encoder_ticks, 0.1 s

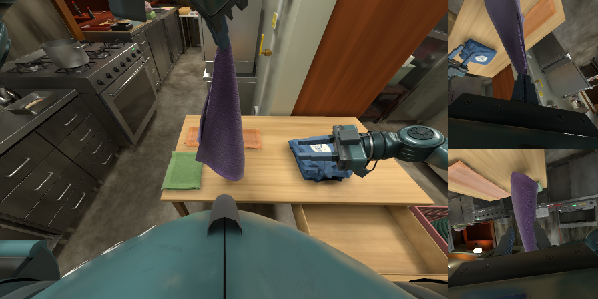R joints 69 90 -85 121 152 -39 -90, 384 -219 1036, 28 88 -39, -96 26 -9, 39. L joints 111 21 -63 109 83 -100 30, 419 6 1282, 59 -23 -77, 72 58 38, 3. Torso joints 424. Base. Head 0 49. Camera 108 0 1349, 66 0 -75, 0 -100 0
2833,3070,1076,3422,3781,1599,1021,39,3312,2291,1326,3288,2993,906,2385,3,424,0,0,2048,2049,2603

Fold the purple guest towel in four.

2829,3075,1074,3435,3790,1611,1008,39,3339,2283,1294,3262,3007,916,2447,0,424,0,0,2048,2050,2603
